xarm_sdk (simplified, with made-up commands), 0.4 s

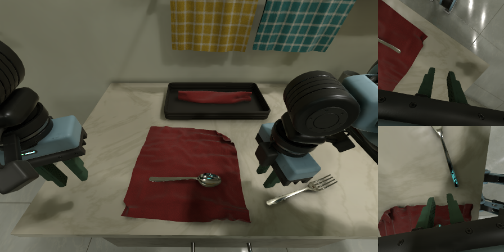R 410 -177 859, 0 0 -100, -99 -16 0, 24. L 377 222 921, 0 0 -100, -34 94 0, 26. Base. Head 0 45. Camera 227 0 1205, 71 0 -71, 0 -100 0
right.set_servo_cartesian([410.3, -177.3, 858.8, -180.0, -0.1, -80.8])
right.set_gripper_position(187)
left.set_servo_cartesian([377.0, 222.3, 920.8, 179.8, 0.1, -160.1])
left.set_gripper_position(199)
base.move(0.0, 0.0, 0.0)
head.move(0.1, 44.9)

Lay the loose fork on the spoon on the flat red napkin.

right.set_servo_cartesian([402.7, -256.7, 856.3, -180.0, -0.5, -75.6])
left.set_servo_cartesian([376.9, 222.4, 920.7, 179.8, 0.1, -160.1])
base.move(0.0, -0.1, 0.0)
